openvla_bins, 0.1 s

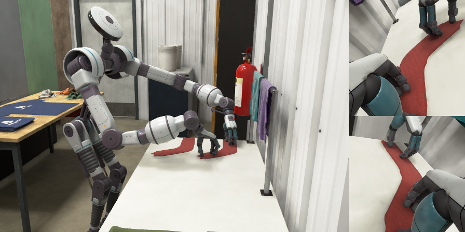R 191 215 1822, 2 96 27, 91 -13 40, 47, tips 21 25 153, 30 92 154, 6 92 154. L 355 162 2024, 0 97 24, -22 -23 95, 47, tips 21 -24 153, 30 -92 155, 6 -92 155. Base. Camera 1502, 0 -97 -26

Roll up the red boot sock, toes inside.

129 128 128 128 128 128 60 129 138 126 127 122 126 128 124 127 129 128 127 128 128 128 54 129 120 126 128 134 127 128 130 127 128 128 128
